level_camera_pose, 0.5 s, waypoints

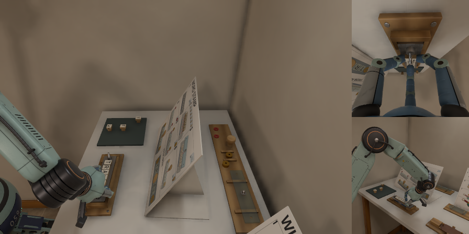R -231 566 434, -1 80 60, -87 -29 39, 20, tips 0 -20 147, 18 11 147, -11 6 143. Base. Camera 618, 1 58 82, 100 -1 0
R442642359499580560413471539020t500500500i500500500m500500500 B500500500

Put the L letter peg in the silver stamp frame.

R442642359499580560413471539037t500493500i506503500m490506502
